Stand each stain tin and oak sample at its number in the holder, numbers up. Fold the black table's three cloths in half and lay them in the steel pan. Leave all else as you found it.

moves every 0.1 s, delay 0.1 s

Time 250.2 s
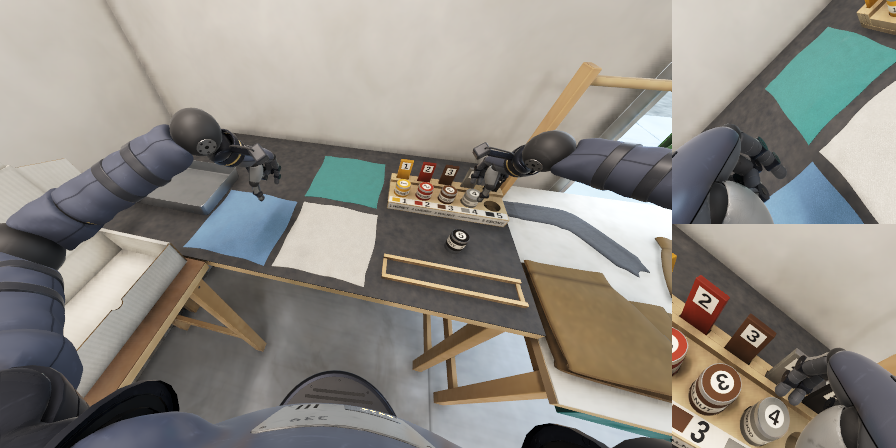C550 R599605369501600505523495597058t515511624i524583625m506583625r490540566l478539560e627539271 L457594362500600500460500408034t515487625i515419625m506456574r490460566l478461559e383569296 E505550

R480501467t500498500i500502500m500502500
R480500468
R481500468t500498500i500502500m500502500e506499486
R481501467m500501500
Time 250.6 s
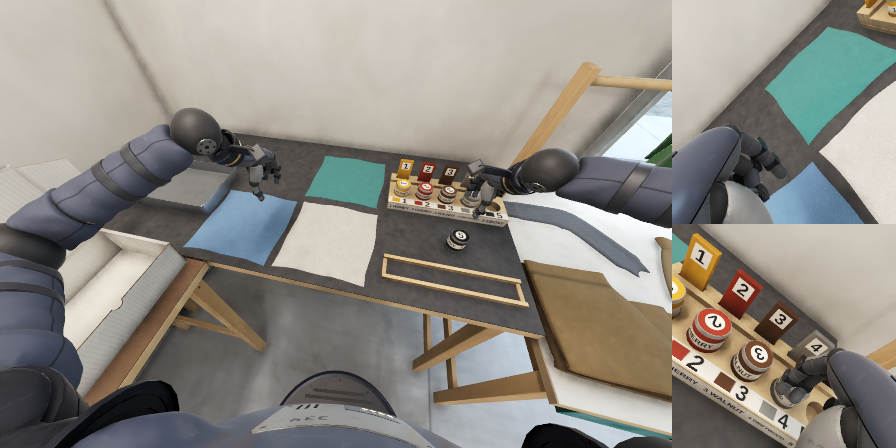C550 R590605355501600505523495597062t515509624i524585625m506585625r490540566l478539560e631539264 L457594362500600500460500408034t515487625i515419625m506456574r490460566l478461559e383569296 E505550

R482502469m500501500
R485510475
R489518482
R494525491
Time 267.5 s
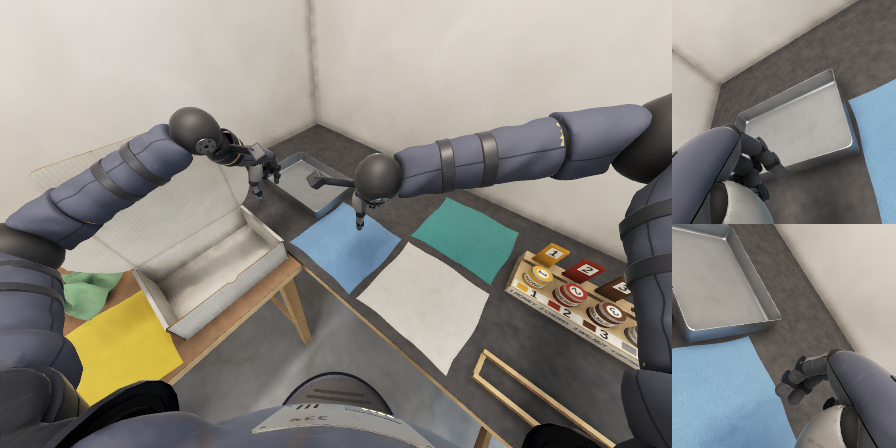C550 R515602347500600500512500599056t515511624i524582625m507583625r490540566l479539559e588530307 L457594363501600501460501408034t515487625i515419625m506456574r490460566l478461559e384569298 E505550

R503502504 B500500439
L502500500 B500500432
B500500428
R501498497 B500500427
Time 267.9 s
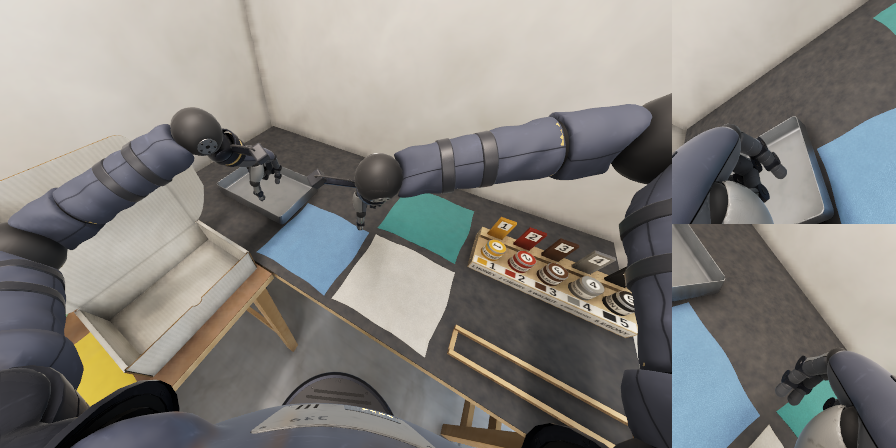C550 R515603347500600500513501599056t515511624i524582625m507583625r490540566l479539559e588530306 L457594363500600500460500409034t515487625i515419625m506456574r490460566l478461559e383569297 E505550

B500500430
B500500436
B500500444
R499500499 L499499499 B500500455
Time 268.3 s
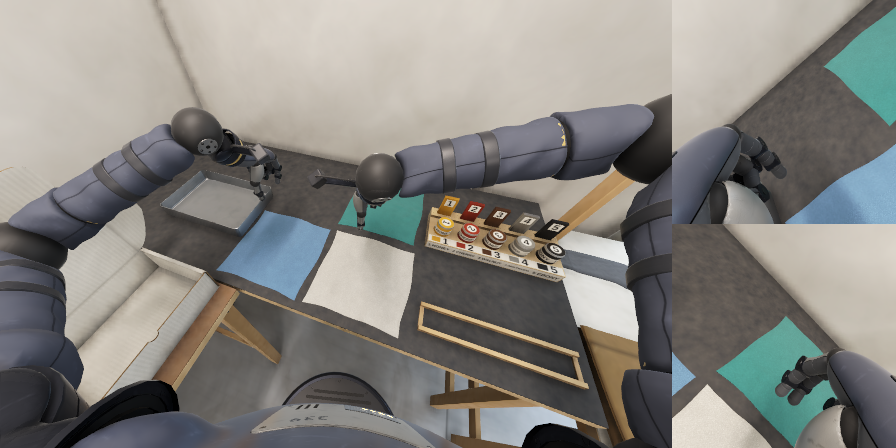C550 R515603347500600499513501599056t515511624i524582625m507583625r490540566l479539559e588530305 L457594362500600500460500408034t515487625i515419625m506456574r490460566l478461559e383569296 E505550

B500500468
R498500500 B500500482
L497500500
R497500500
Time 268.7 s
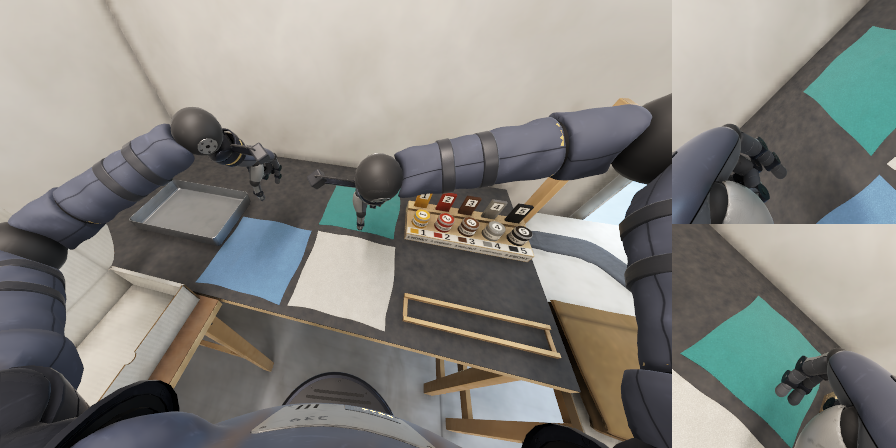C550 R515603347500600500513500599056t515511624i524582625m507583625r490540566l479539559e587530306 L457594362500600500460500408034t515487625i515419625m506456574r490460566l478461559e383569296 E505550

hold
hold
hold
hold
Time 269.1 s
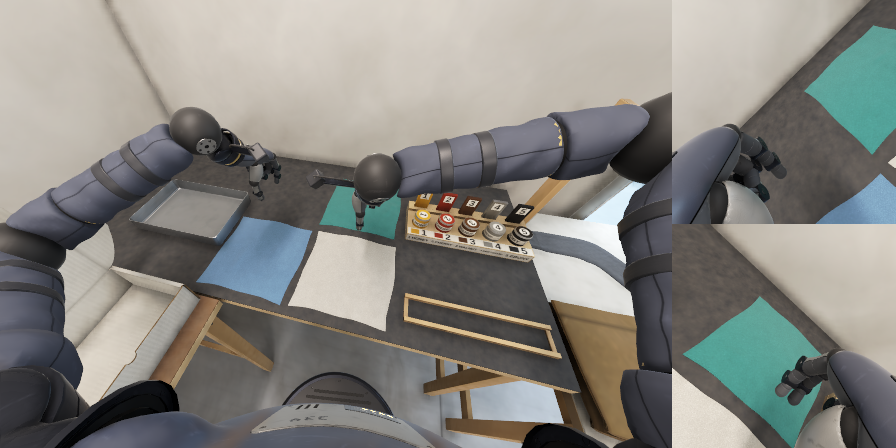C550 R515603347500600500513500599056t515511624i524582625m507583625r490540566l479539559e587530306 L457594362500600500460500408034t515487625i515419625m506456574r490460566l478461559e383569296 E505550

hold
hold
hold
Lt500505500i502493501m500499509
Lt500514501i504488502m499490531
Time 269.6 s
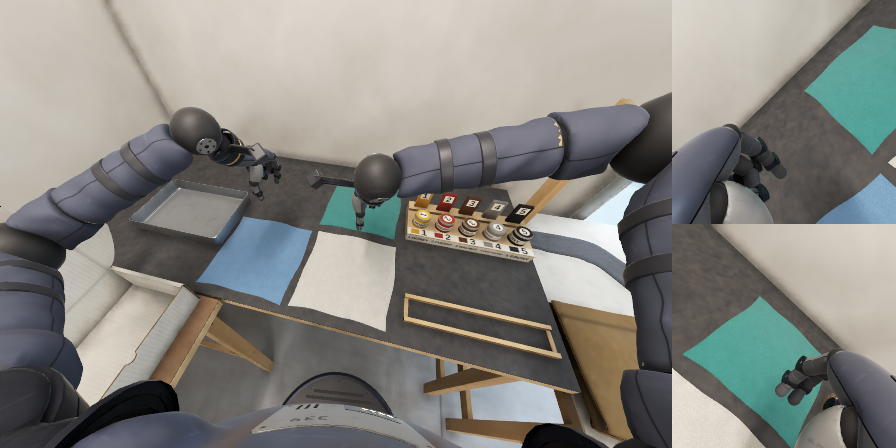C550 R515603347500600500513500599056t515511624i524582625m507583625r490540566l479539559e588530306 L457594362500600500460500408035t515487625i515419625m506456574r490460566l478461559e383569296 E505550

Lt500521499i505479500m499462547
Lt501520498i506482498m500447540
Li505489498m501450520
Li504496499m501470504
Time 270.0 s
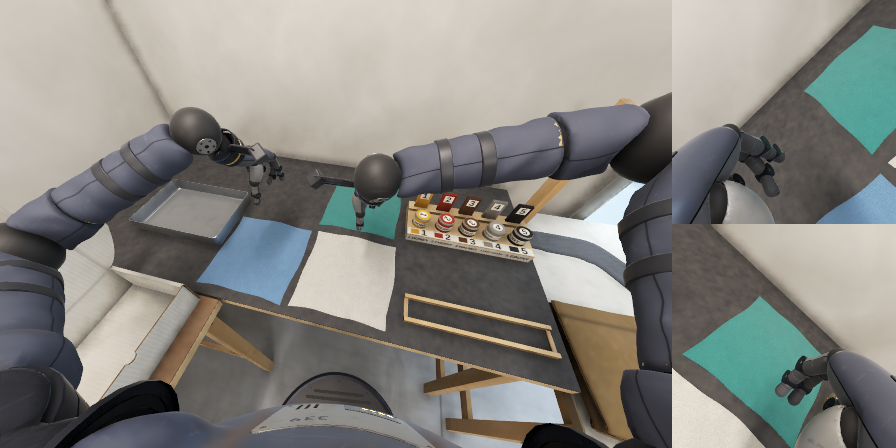C550 R515603347500600500513500599056t515511624i524582625m507583625r490540566l479539559e588530306 L457594362500600500460500408089t515509624i521397625m505415625r490460566l478461559e383569296 E505550

Lm501486499
hold
R497501499 L498502499t500499500i500501500m500500499
R491504498 L493505498m500501500
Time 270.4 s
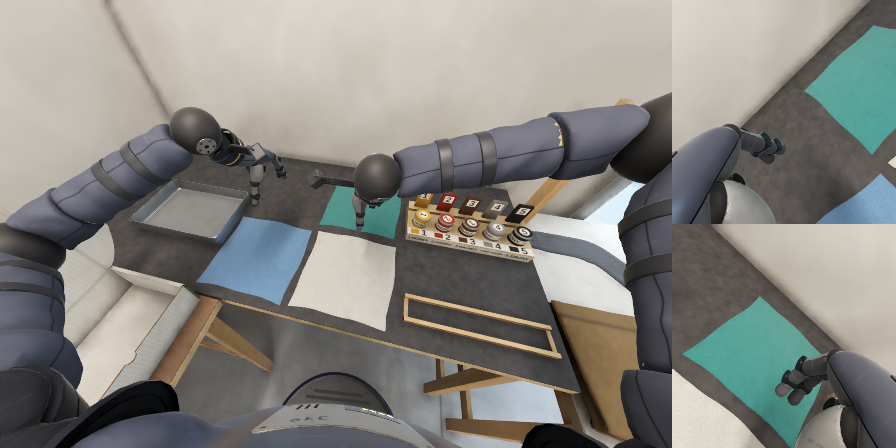C550 R515603347500600500513500599056t515511624i524582625m507583625r490540566l479539559e587530306 L457594362500600500460500408096t516512623i524395624m506394625r490460566l478461559e383569296 E505550

R485507496 L486509496t499496501m500502500
R479509494 L481513494i500502501m500503500
R474512493 L477517493t500494501i500506501m500506500
R470513493 L474519492
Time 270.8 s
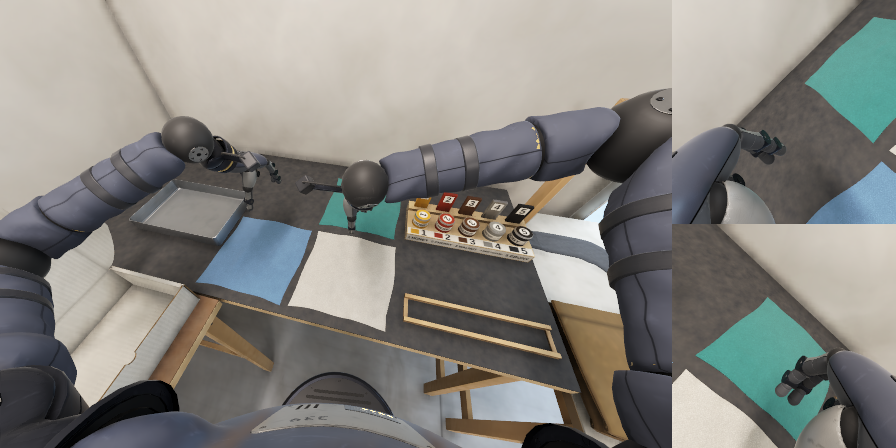C550 R507606345500600499513501599056t515511624i524582625m507583625r490540566l479539559e579532310 L450599361500600500460500408096t515508624i524396625m506397625r490460566l478461559e377569289 E505550

R469514493 L473520491500499500500t500494501m500502500r500500499
R469515492 L472520492t500498500m500503500r500499500
R469514492 L472520492t500496500i500504500m500506500
R469514492 L473520492t500497500r500500501
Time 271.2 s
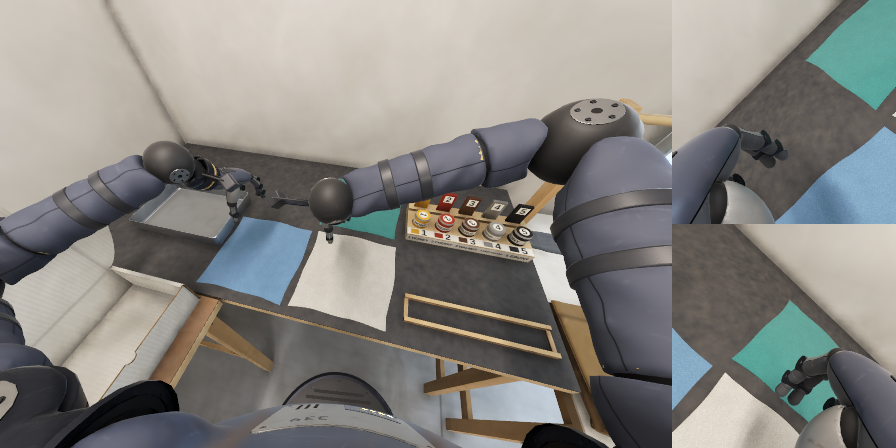C550 R494613342500600499513501599056t515511624i524582625m507583625r490540566l479539559e565537313 L438608357500600500461500408086t515503625i524402626m506402625r490460566l478461559e370568277 E505550

R468514492e467515504 L473520491t500496500i500510500m500506501
R468515492e472528504 L472521491500499500500t500496500i500504500m500505501
R469515492e477538503 L473521492t500491500i500504500m500505500
R472516493 L475522493t500496500i500504500m500505500
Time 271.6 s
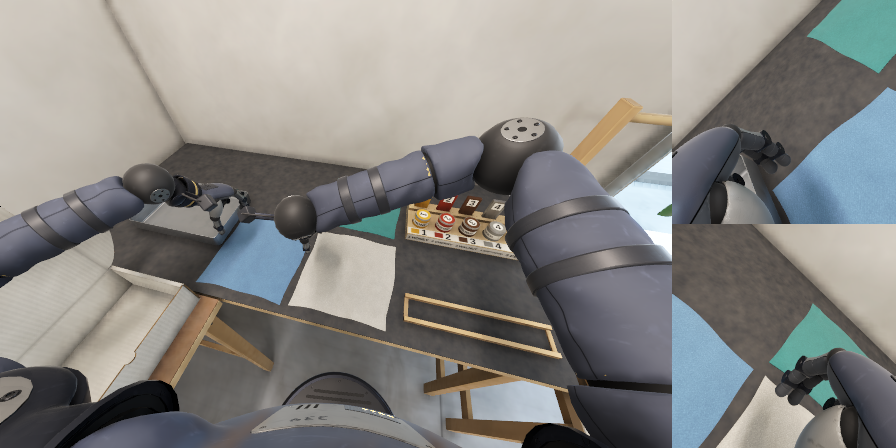C550 R480619338500600499513501599056t515511624i524582625m507583625r490540566l479539559e553548315 L426617353500600500461500408073t515498625i524410626m506409626r490460566l478461559e366563268 E505550

R476519494e481540498 L479524493t500497500m500505500
R481523495e486550495 L484526494t500497500i500504500m500505500
R488526497e492546493 L489528497i500504500m500504500
R495527499501500500500e496535493 L495527499t500497500
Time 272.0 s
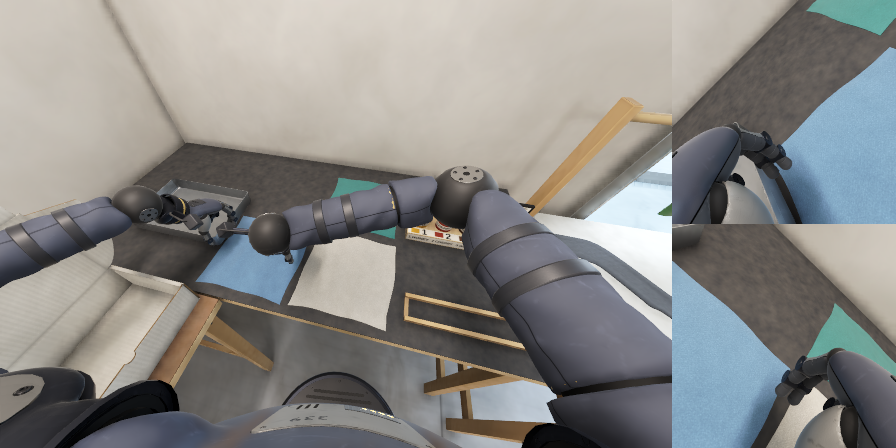C550 R470628336500600499513501599056t515511624i524582625m507583625r490540566l479539559e546566313 L418628351500600500461500408063t515492625i524415626m506415626r490460566l478461559e365562264 E505550

R499526499e499531493 L499526499t500499500i500501500r500500499
R500520500e501527493 L500520500t500496500i500501500m500503500r500500497l501499498
R500514500e502520494 L500514500t499500500m500501500r500500499l501500500
Re501510497 Lt500497500i500502500m500502500r500500499l501500499
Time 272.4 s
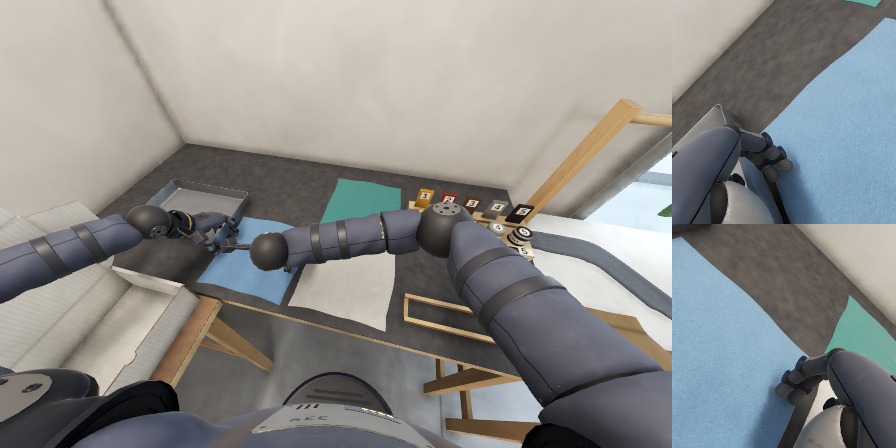C550 R469638336501600500513500599056t515511624i524582625m507583625r490540566l479539559e546578310 L417638351500600500461500408057t515489625i524417626m506418626r490460565l479461558e365565265 E505550

R501501500 Lt500500499i500500499m500499500r500500502l500500502
Ll500500501
Lt500501500i500499500
L502501500
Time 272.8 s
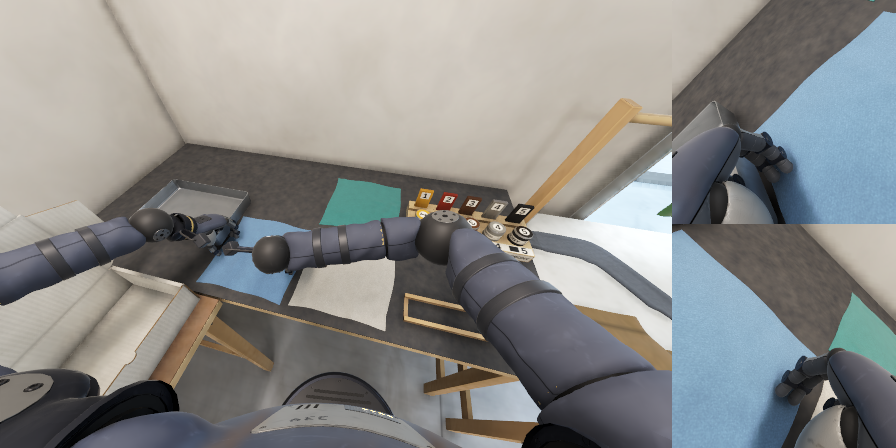C550 R469639336500600500513500599056t515511624i524582625m507583625r490540566l479539559e546578310 L417639351500600500461500408056t515489624i524418625m506418626r490460566l479461559e365565265 E505550

L505500499
L507501498499499500500
L508502498
L506502499
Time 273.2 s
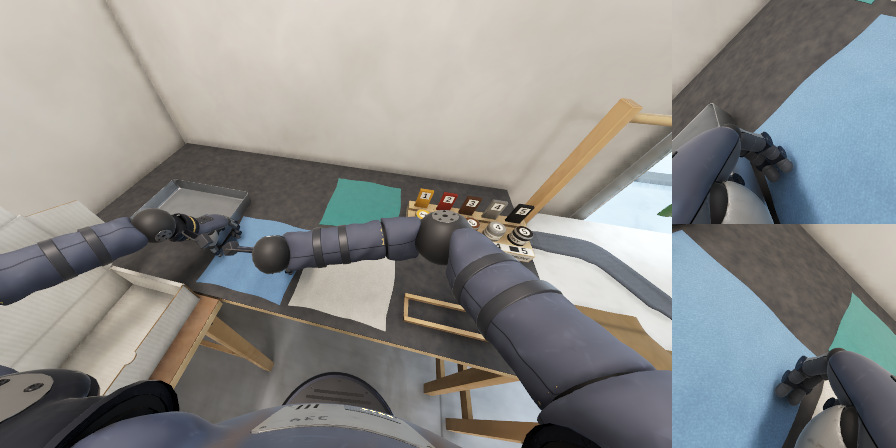C550 R469639336500600500513500599056t515511624i524582625m507583625r490540566l479539559e546578310 L419639350500600500462500407057t515489624i524417625m506417626r490460566l479461559e365566265 E505550

L503501500
hold
hold
L500500500
R500502500 L500502500
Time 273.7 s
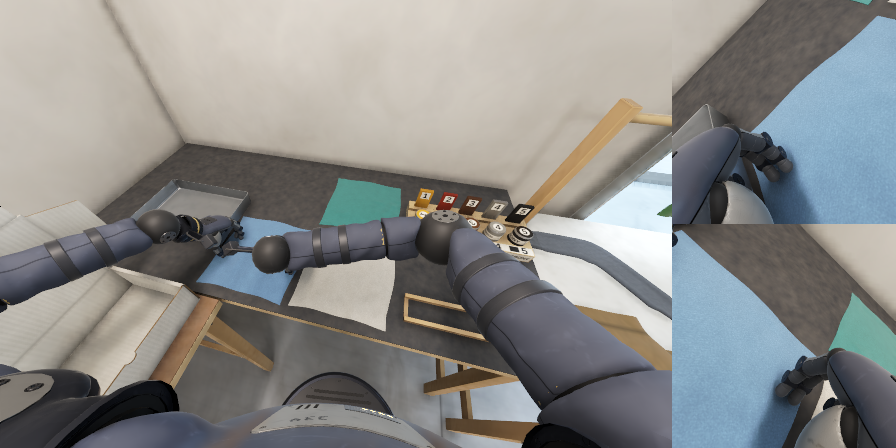C550 R469639336500600500513500599056t515511624i524582625m507583625r490540566l479539559e546578310 L420639350500600500462500407057t515489624i524417625m506417626r490460566l479461559e366567266 E505550

R500503500 L500503500
R500503499 L500504500
R500503500 L500504499
R500504500 L500504499m500498500
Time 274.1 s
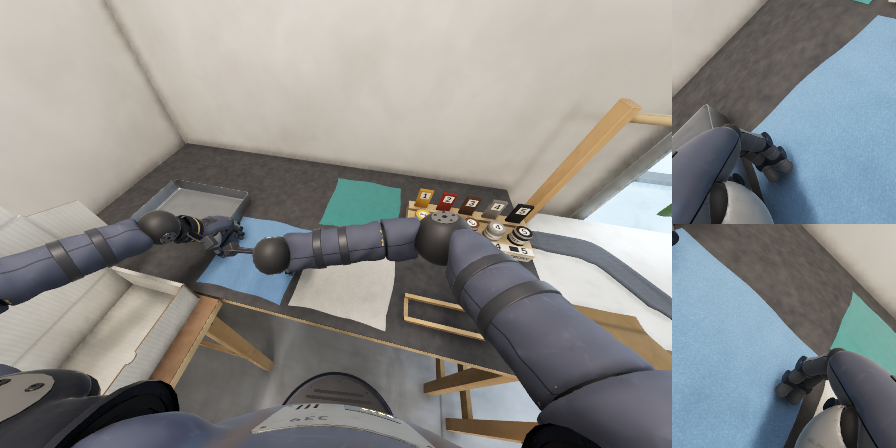C550 R469640336500600500513500599056t515511624i524582625m507583625r490540566l479539559e546579310 L420640350500600500462500407057t515490624i524417625m506418625r490460566l479461559e366567266 E505550

R500504500t500499500
hold
L500505500
Lm501499501
Rt500504500i500498500m500499500 Lt500496500i500502500m501501500
R500503500t501515499i500493500m500493499r500500498l500500498 L500504499t501485498i500507499m500507499r500500498l500500498
Rt502525496i499488499m499488498r500500497 Lt502474496i499513499m500512498r500500497
Rt502528495i499487499m499486498l501500497 Lt502470494i499515498m500514497l501500497
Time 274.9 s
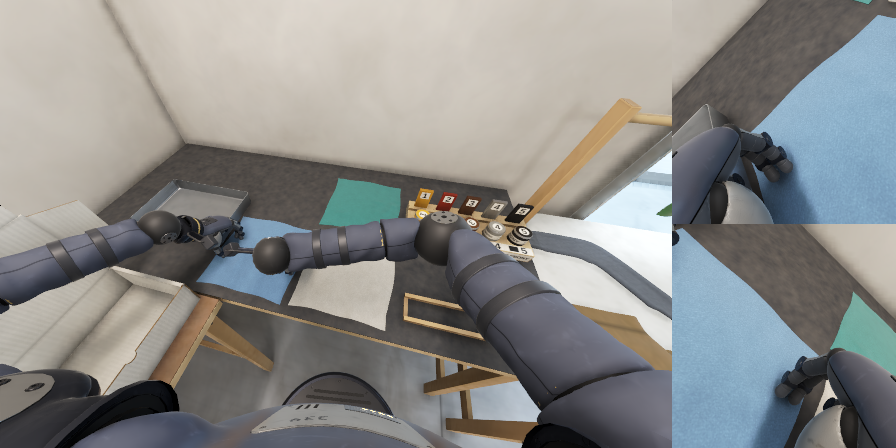C550 R469640336500600500513500599050t515515624i523579625m507580624r490540565l479539558e546579310 L420640350500600500462500407049t515484624i524420625m506421624r490460565l479461559e366567266 E505550

Rt502524494i499487498m500488498r500500497 Lt502478495i499515498m500512498r500500497
R501503500t500508499m500493500r500500497l501501498 L499504499t499516503i500499501m500494502r500500502l500500502
Rt499498502i500493499m500497501l500500498 Lr500500502l500500502
R500499499500500500500t499496503i500494500m500498501r500500497l500500498 L500500499500500500500i501493501
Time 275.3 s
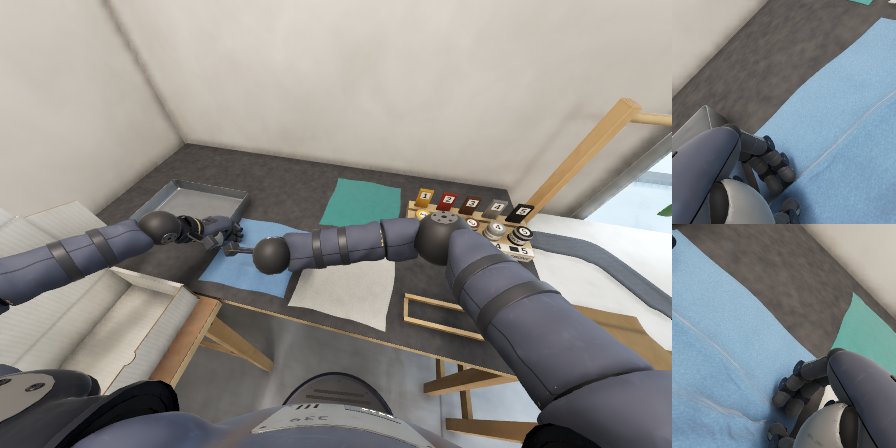C550 R469640336500600501513499599013t516540620i523569624m506566623r490540561l479540556e546579310 L420640350501600501462501407026t516469622i523428625m506429624r490460564l479461558e366567266 E505550

Rt500499501i500494500m500497500l500500498 L500500500t499510501i501493501r500500501l500500501
Rt500503500i500495500m500496500r500501497l500501498 L500501501t499506500i501494500
Rt500504499i500495500m500496500l500501498 Lt499505500i500499500
R500500500t500504499m500497499l500501498
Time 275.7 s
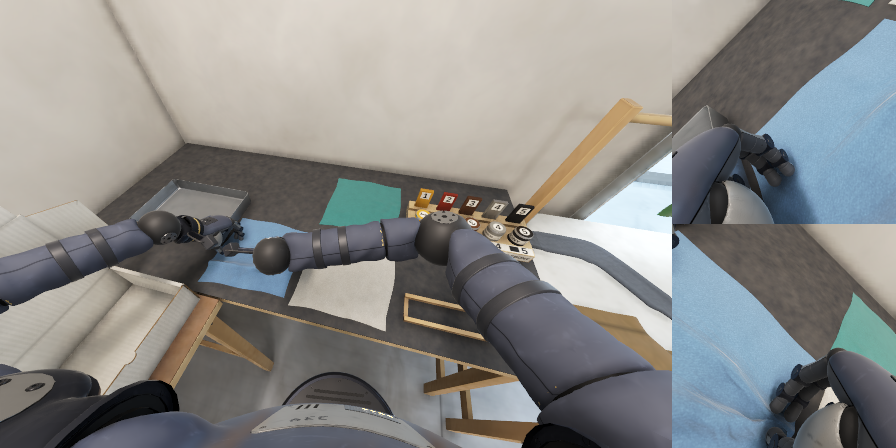C550 R469640336500600501513499599009t516539622i523562624m506563623r490540558l479540553e546578310 L420640350501600501462501407045t516482624i524421625m506423625r490460566l479461559e366567266 E505550

Rt500500501m500498500r500501499 Lt499504501i500501500
Rt500497502i500499500m500500501l500501499
Rt500495502r499502500 Lt499504501i500501500
Rr499501501l501500501
Rr500500503l501499503 Lt499504500
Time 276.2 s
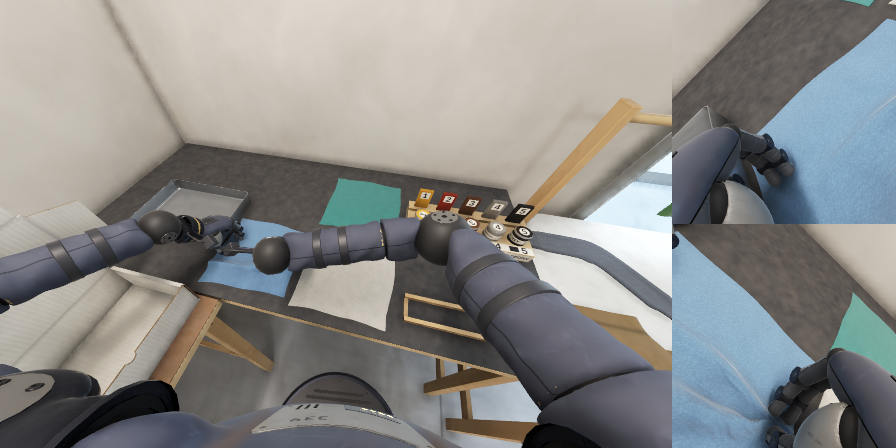C550 R469640336500600501513499599009t516537623i523560624m506561624r490542557l478542551e546578310 L420640350501600501462501407046t515483625i524422625m506423625r490460566l479461559e366567266 E505550

Rt499498501i500500501r500499503
Rt499498501i500501501m500501501r500499503l500499503
Rt499498501r500499503l500499503 Lt500498500i500502500m500501500
Rm500500501r500499503 L499502499t500492499i499504500m500503500r500499499l500500499
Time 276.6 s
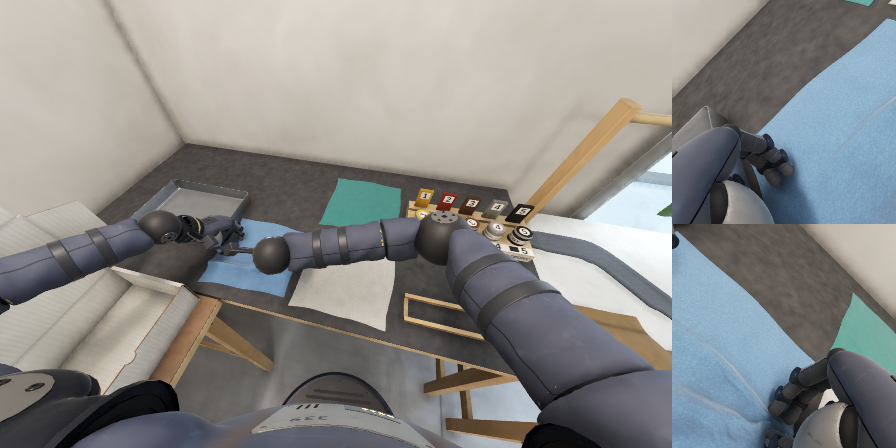C550 R469640336500600501513499599011t515535624i523561625m506562625r490541561l479540555e546578310 L420640350500600501462501407046t515483624i524422625m506423625r490460566l479461559e366567266 E505550

Ri500499500l501499502 L499503499t501487498i499506499m500506499r500500497l501500497
Rr500500502 Lt500487498i499506499
Rl500500501 Lt500493499r500500497
Rm500499500l500500501 Lt500499500r500500497l501499498
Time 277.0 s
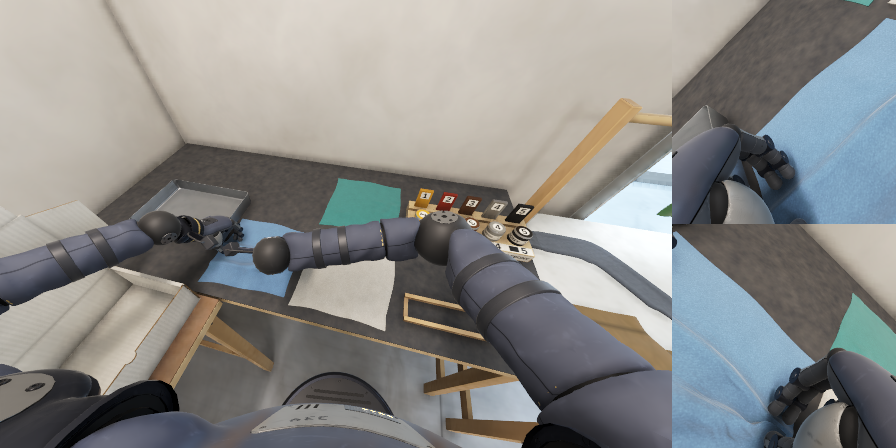C550 R469640336500600501513499599012t515534624i523561626m506562625r490540564l479539557e546578310 L420640351501600501462501407030t516472623i523426625m506428624r490460563l479461557e366567266 E505550

Rr500500501 Lt500495499i500507499m500504499l500500498
L499503499t501485496i499512498m500509498r500500497l500500498
Lt502479493i499515497m500512497l500500498
Lt502482493i499514497m500510497r500499497l500499498
